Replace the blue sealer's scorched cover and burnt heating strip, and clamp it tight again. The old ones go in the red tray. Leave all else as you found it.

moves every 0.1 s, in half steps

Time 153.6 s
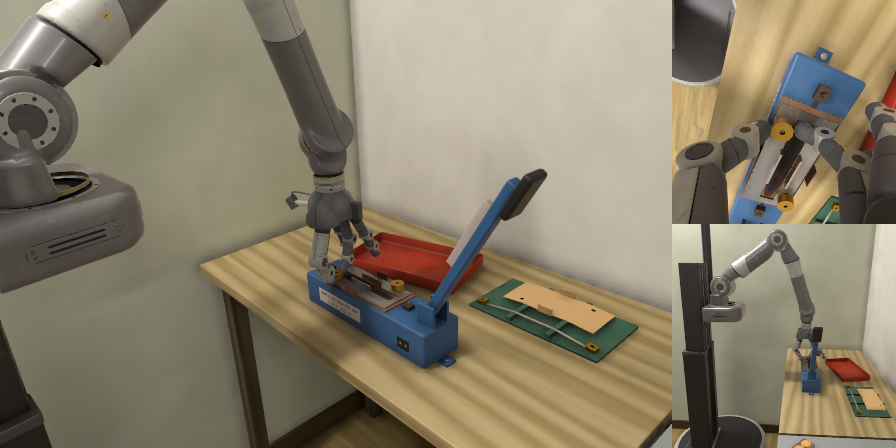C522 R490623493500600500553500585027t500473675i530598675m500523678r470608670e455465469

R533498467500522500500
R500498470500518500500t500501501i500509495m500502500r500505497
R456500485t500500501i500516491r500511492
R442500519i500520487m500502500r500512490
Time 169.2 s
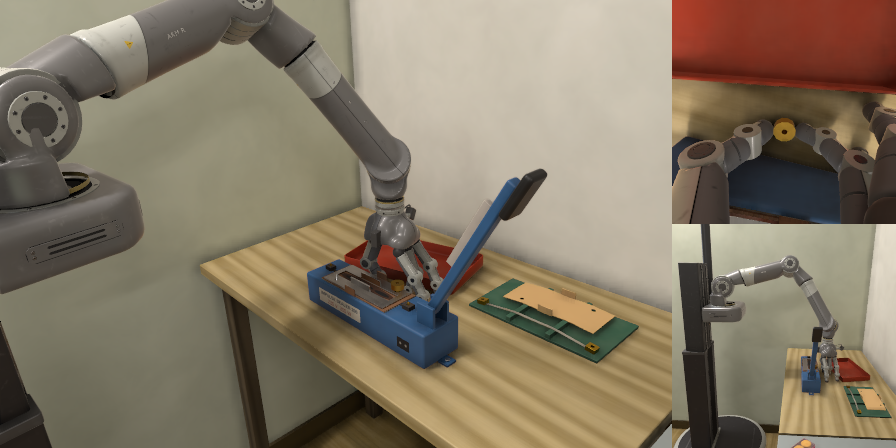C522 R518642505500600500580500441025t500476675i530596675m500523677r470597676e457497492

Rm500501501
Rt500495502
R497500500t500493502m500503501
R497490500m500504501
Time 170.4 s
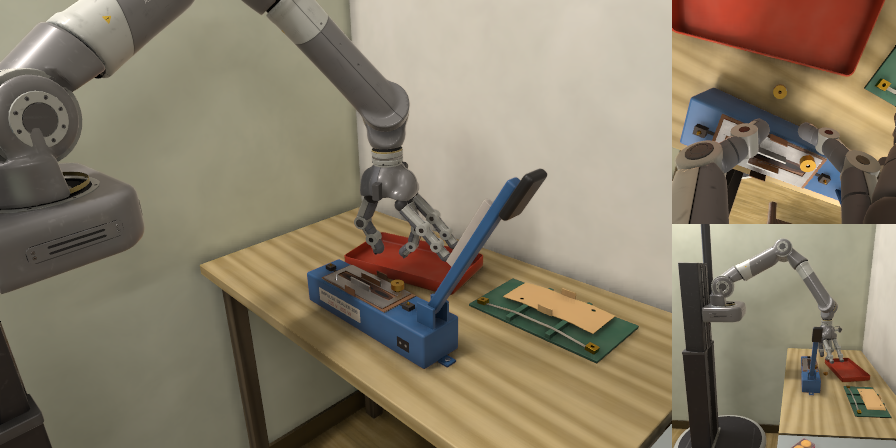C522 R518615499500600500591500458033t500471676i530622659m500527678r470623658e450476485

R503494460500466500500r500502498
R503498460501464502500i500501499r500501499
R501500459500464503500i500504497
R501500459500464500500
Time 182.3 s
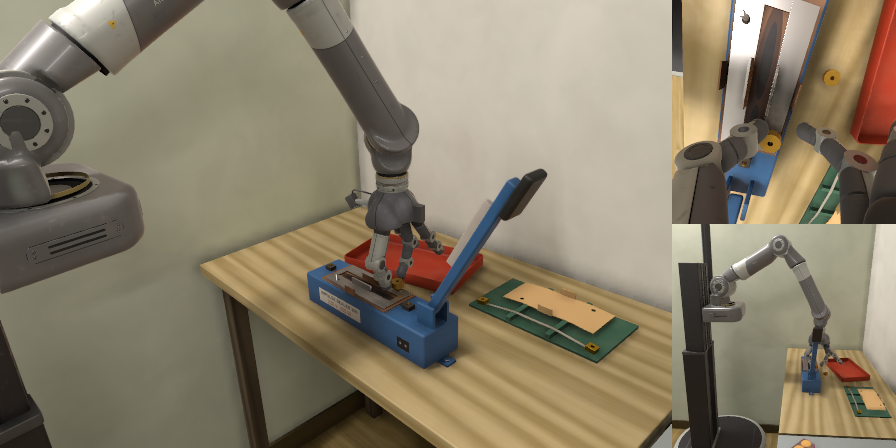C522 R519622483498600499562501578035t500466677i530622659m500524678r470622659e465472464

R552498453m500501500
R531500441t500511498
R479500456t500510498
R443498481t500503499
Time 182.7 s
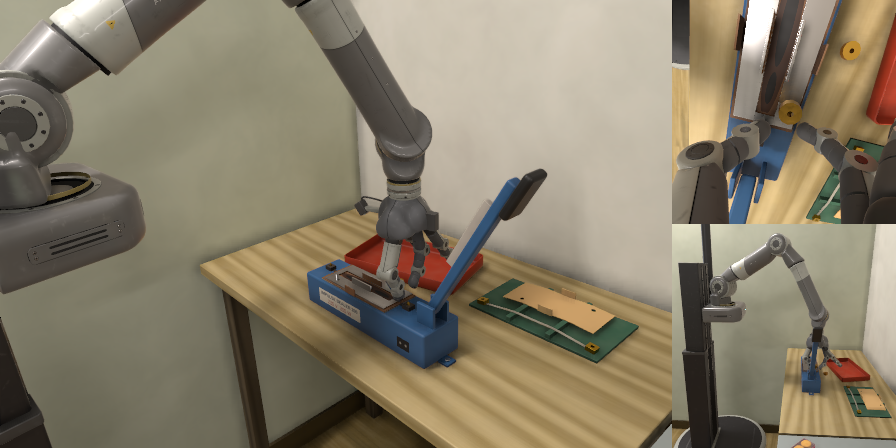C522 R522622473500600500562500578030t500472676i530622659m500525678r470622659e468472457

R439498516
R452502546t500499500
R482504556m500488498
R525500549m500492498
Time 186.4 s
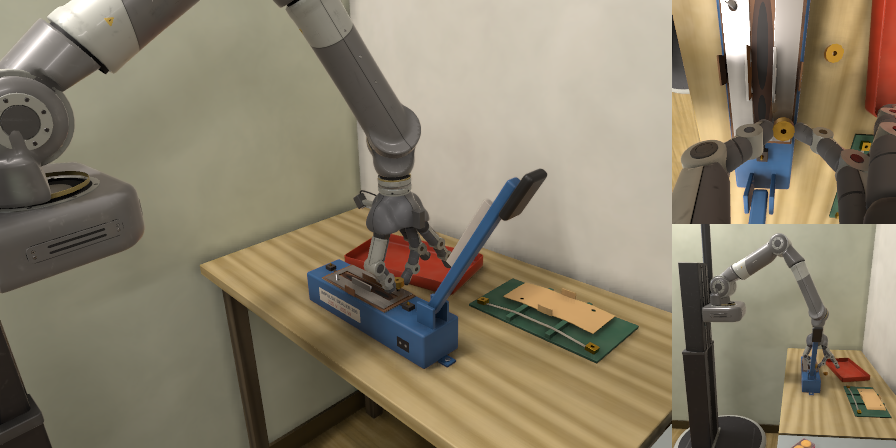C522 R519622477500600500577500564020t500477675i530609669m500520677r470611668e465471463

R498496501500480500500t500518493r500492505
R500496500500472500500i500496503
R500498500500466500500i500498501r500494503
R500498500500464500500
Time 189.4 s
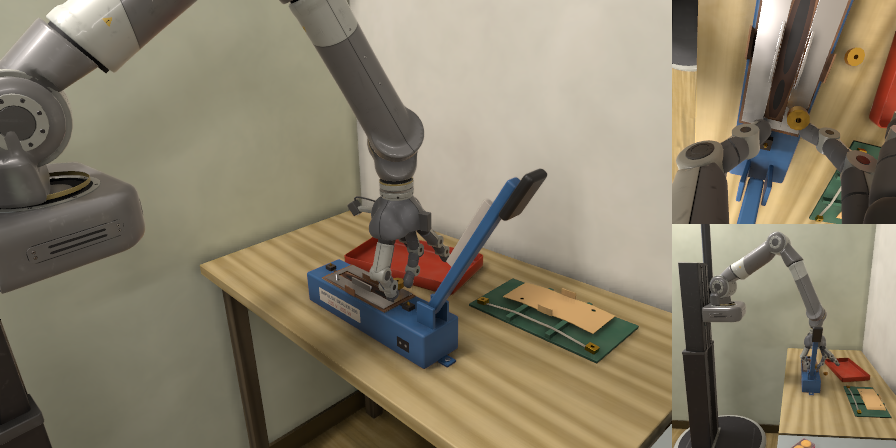C522 R519621472501600500562499578036t500473676i530621661m500532679r470623658e467470457

R449500549i500505496r500502499
R474504565m500490498
R522500551m500490498
R553500517m500498500
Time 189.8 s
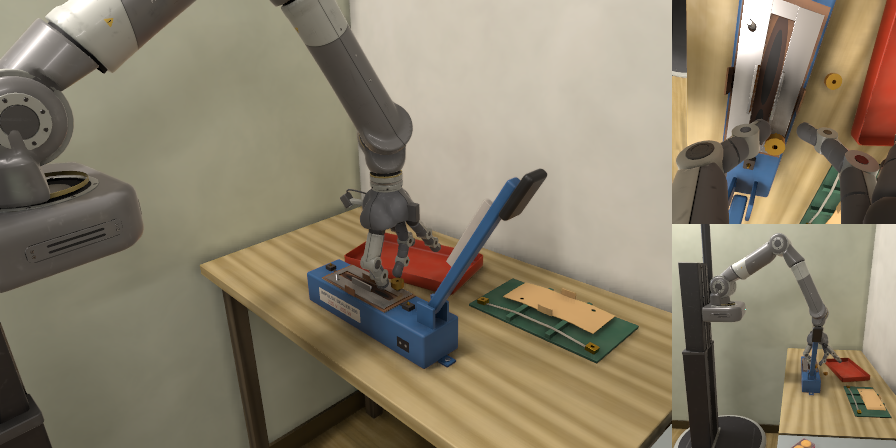C522 R517622484500600500562500578029t500472676i530624657m500524678r470625657e464471463

R561502481
R549498452
R540498434501498494500t500508499
R497502472502508499500t500511498
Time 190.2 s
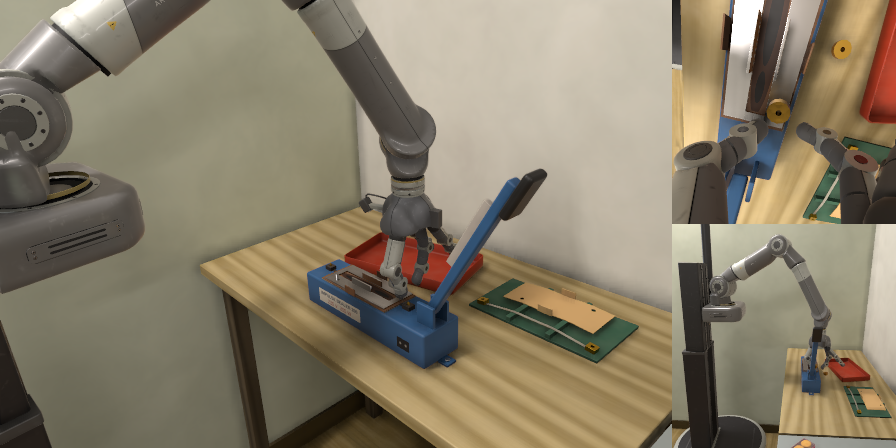C522 R524622474499600500564500577031t500471676i530625657m500525678r470625657e469473459

R461500515500518500500t500504499
R466498528499526498500t500501500
R488500511499530498500
R502502499500520500500
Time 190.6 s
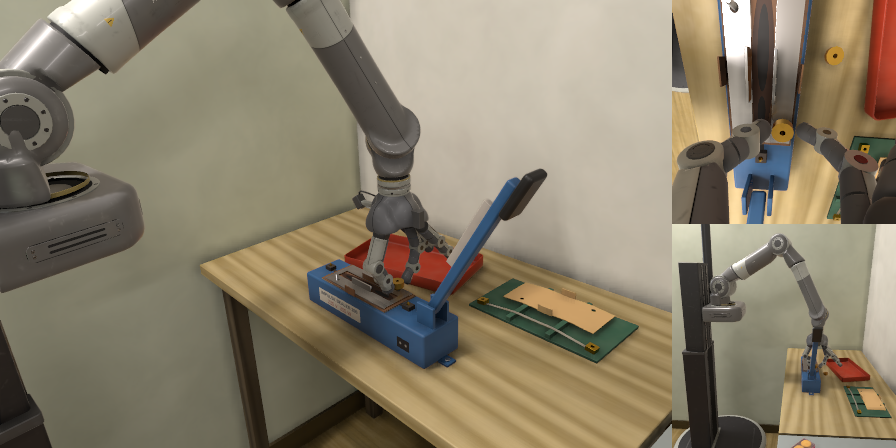C522 R519622478500600500577500564029t500473676i530625657m500525678r470625657e465471463

hold
hold
R498500501500500500500t500504500m500496500
Rt500505500
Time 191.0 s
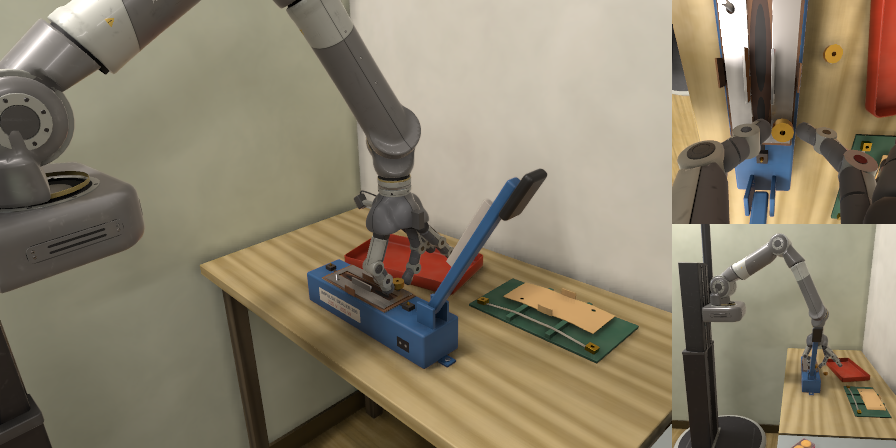C522 R519622478500600500578500563028t500473676i530625657m500524678r470625657e465471463

Rt500505500m500495500
Rt500499500m500495500
Rt500506498i500499501m500492498
Rt500518493i500496504m500476489r500496503
R500500500t500529487i500493506m500462479r500493506
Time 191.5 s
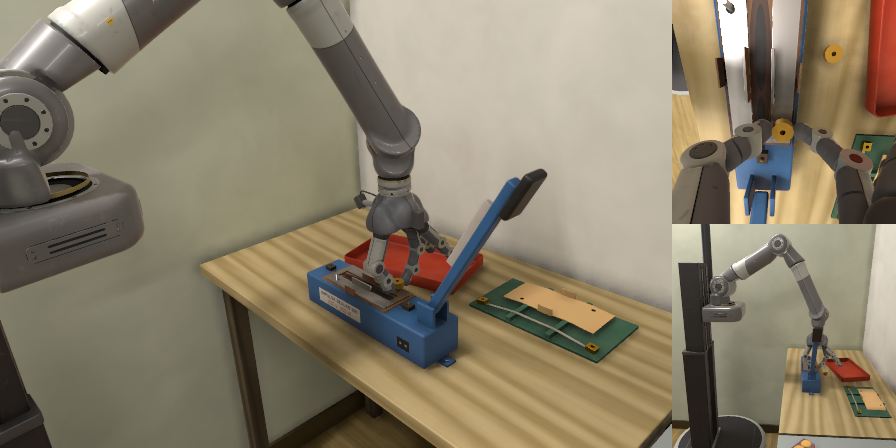C522 R519622478500600500578500563021t500476676i530624658m500520678r470624658e465471463

Rt500532485i500492507m500458475r500493506
Ri500490508m500458476r500492506
R500496500500498500500i500493505r500492506
R500492500500494500500i500494505r500492506
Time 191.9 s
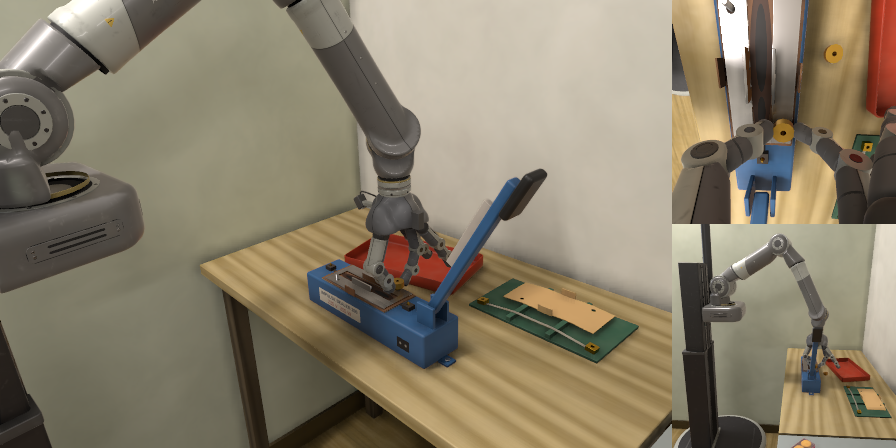C522 R519622478500600500578500563019t500477675i530613667m500519677r470614665e465471463

R500492500500486500500i500496503r500492505
R500492500500478500500i500496502r500492505
R502490499500472500500i500498501r500493504
R500496500500466500500r500492504
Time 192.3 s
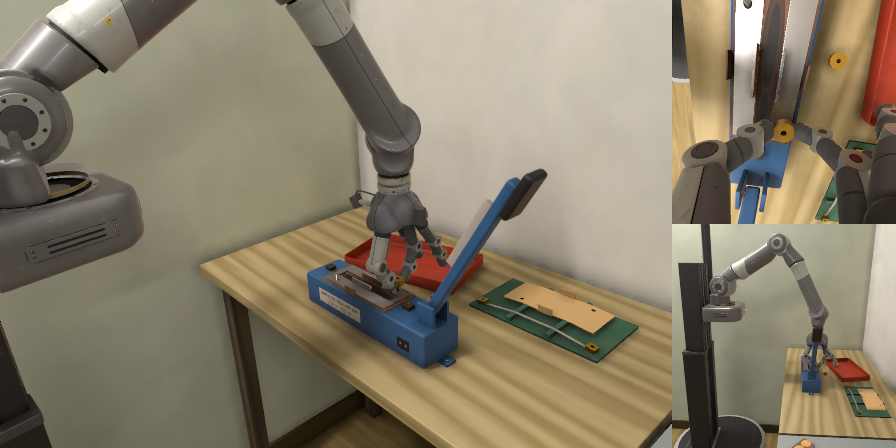C522 R519621478500600500568500574019t500478675i530607671m500519677r470605671e466470461

R500500500500464500500i500496502
R500500500500466500500i500495503r500494503
R500498500500480500500i500494503r500494503
R500498500500494500500i500495503
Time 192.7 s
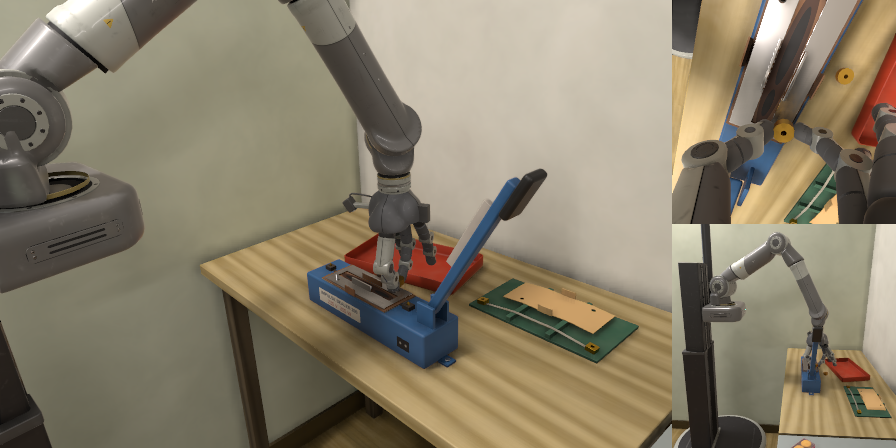C522 R519621478500600500549500587019t500478675i530603673m500519677r470598675e467470458

hold
Ri500496502
R500498500i500498501m500457475
R500486500500502500500
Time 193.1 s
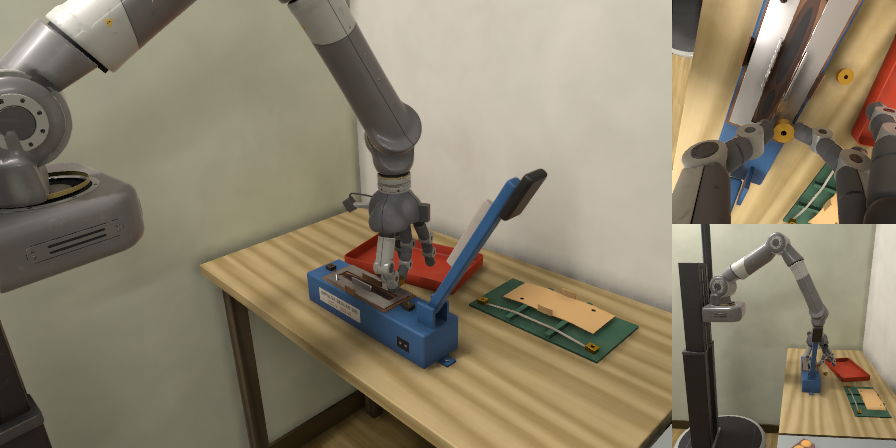C522 R519621478500600500549500587019t500478675i530598675m500519677r470595676e467470458

R500474503500504500500e484484505
R491470514500506500500
R481472532500508500500
R468484557500508500500
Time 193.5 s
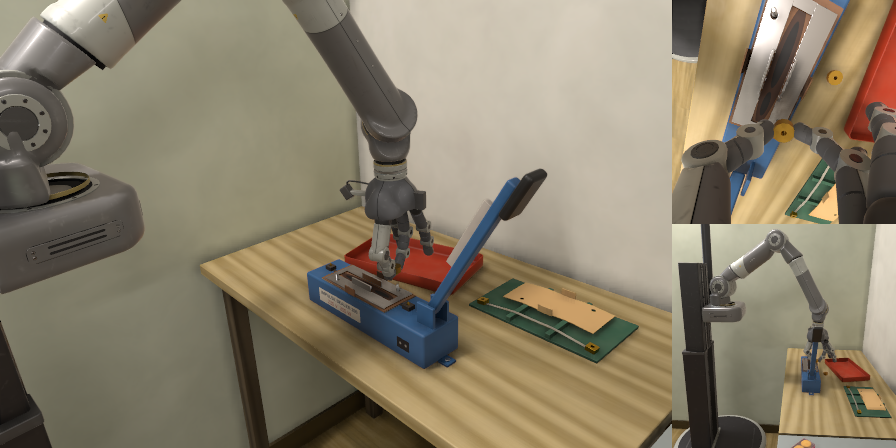C522 R518616480500600500552500586018t500478675i530599675m500519677r470595676e462466460

R457496578498508501500
R451500590498508501500
R447500593500508500500
R447498593500508500500
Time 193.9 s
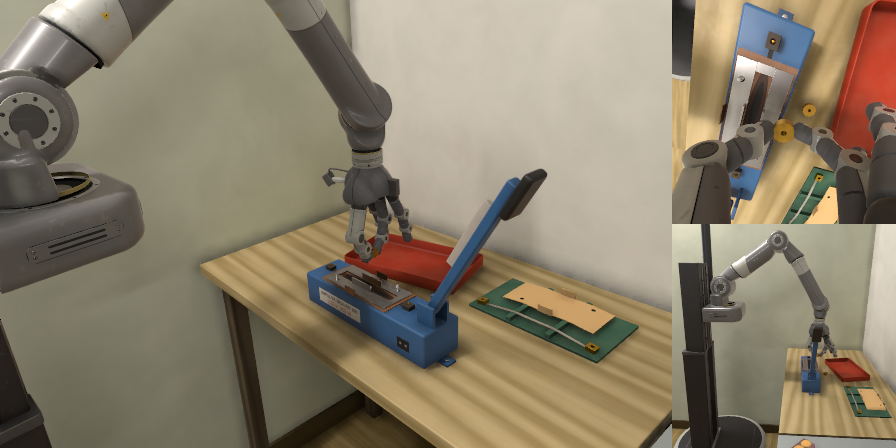C522 R507615500500600500558500582018t500478675i530599675m500519677r470595676e455466471

R447498593500508500500
R450500593502508499500
R449502592500508500500
R449500592501508502500
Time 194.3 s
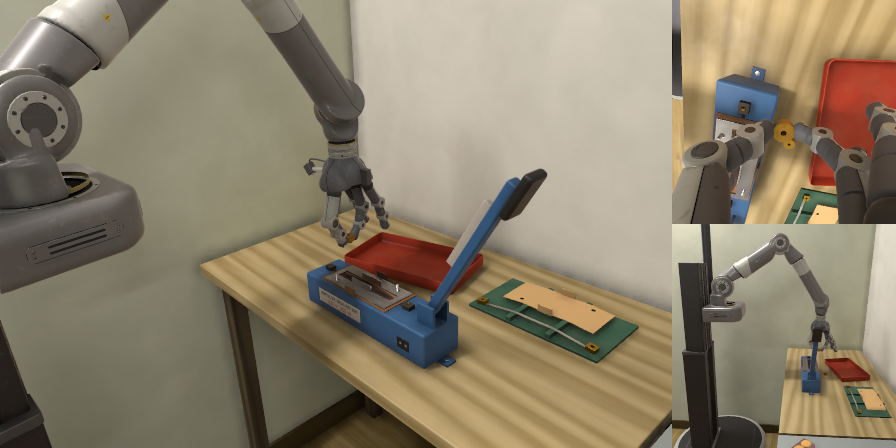C522 R495615520500600499563500578018t500478675i530599675m500519677r470595676e446468483

R447498593503508500500
R449498592502508499500
R449500592500508500500
R450500593500508500500
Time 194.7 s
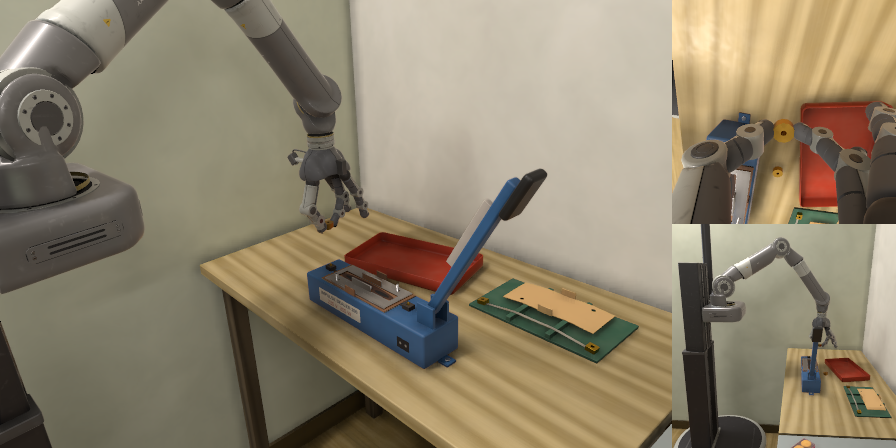C522 R483614541500600500568500573018t500478675i530599675m500519677r470595676e437473493

R450500593500508500500
R449500592502508499500
R449504589502508499500
R457518578500508500500
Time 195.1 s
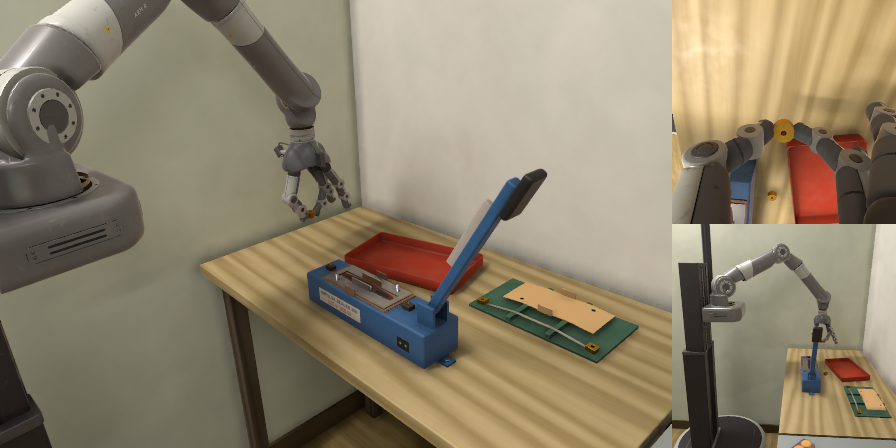C522 R474615559500600500572500569018t500478675i530599675m500519677r470595676e428480502

R466540564501508502500
R479572539503508500500
R492592516502506499500e500572530
R500592503502506499500e503568523
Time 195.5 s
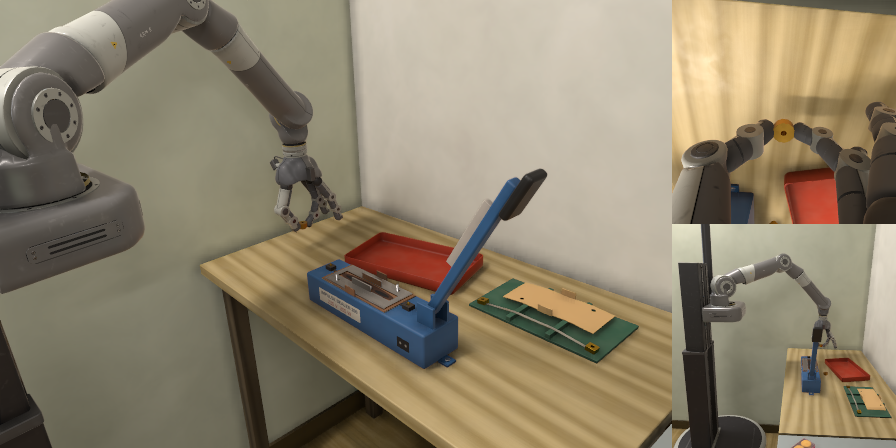C522 R467629571500600499576501564018t500478675i530599675m500519677r470595676e426494509

R500578500
R500552497503502500500
R502530496
R502514499
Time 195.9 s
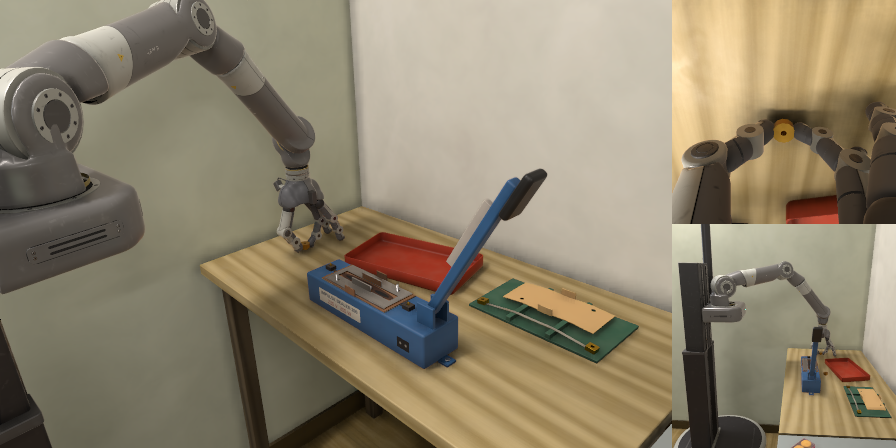C522 R467642571500600500578500563018t500478675i530599675m500519677r470595676e427504512

R500506500500500500500t500523490i500499500m500466483
Rt500508498i500499500m500487496
Rt500499500i500501500m500501500
Rt500497500i500501500m500501500
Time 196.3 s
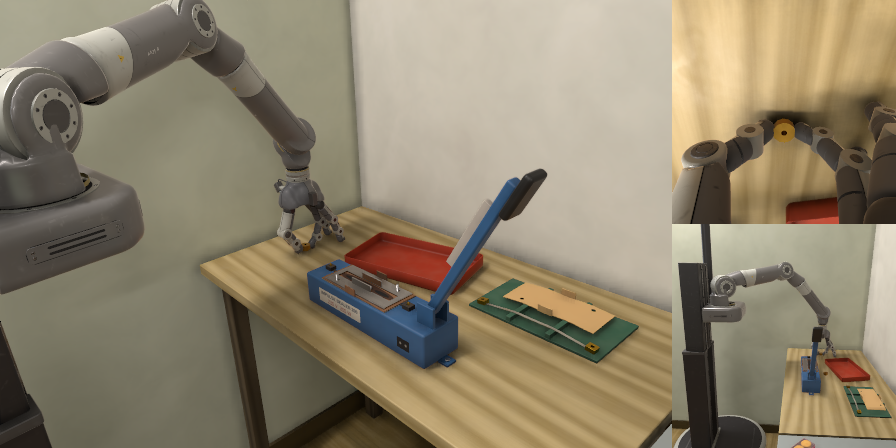C522 R467642571500600500578500563021t500477675i530598675m500521678r470595676e427504512

Rt500496500m500502500
hold
Rm500502500
Rt500498500
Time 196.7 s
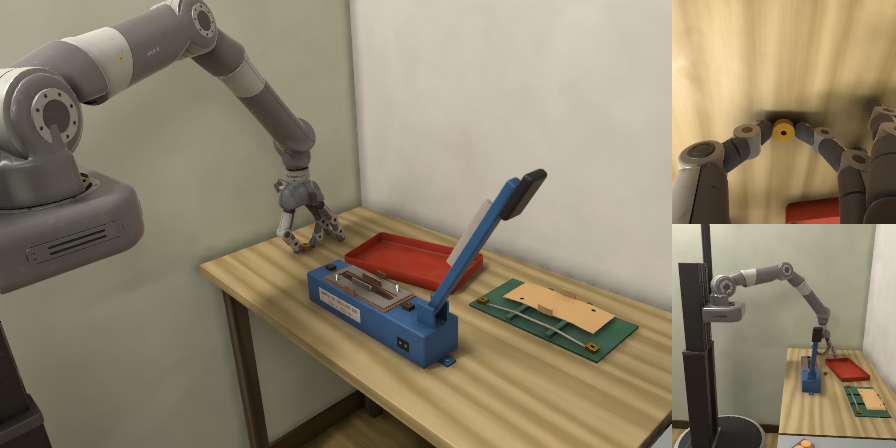C522 R467642571500600500578500563024t500475675i530599675m500522677r470595676e427504512

hold
Rt500497501
Rt500497501m500502500
hold
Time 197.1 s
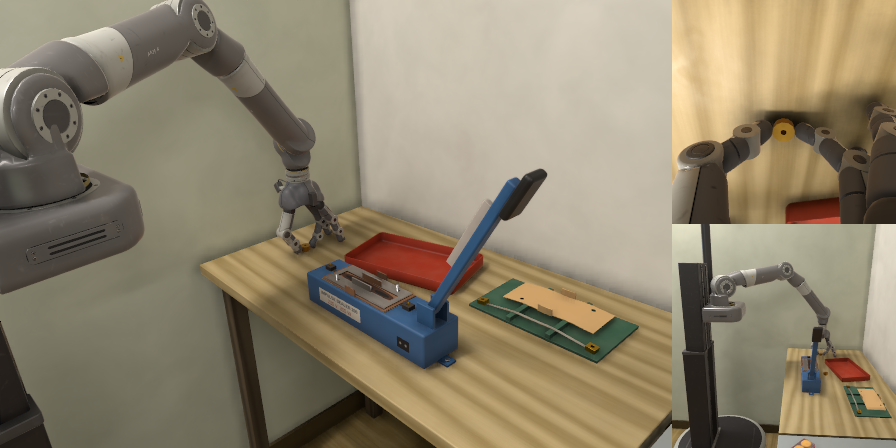C522 R467642571500600500578500563026t500474675i530599675m500524677r470595676e427504512

Rt500497501
R499500498t500494501i500506497m500503500r500507497
R499488498t500493502i500513492m500503501r500517491
R499470498t500493502i500514491r500517490
R500438500t500499501i500511492r500515490
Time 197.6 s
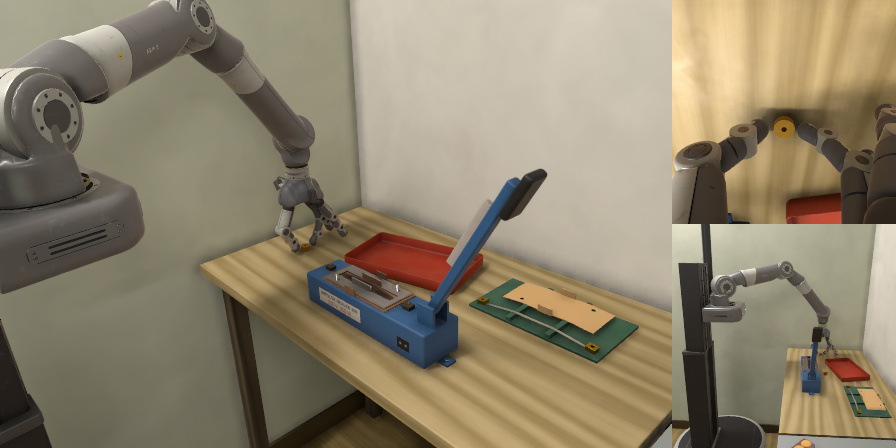C522 R467639571500600500578500563035t500469676i530609669m500526678r470608670e427501511

R500414497t500501500i500512491r500512491
R504404492t500502499i500512491r500512490
R510410480t500502499r500509493
R522436453i500505496r500506495
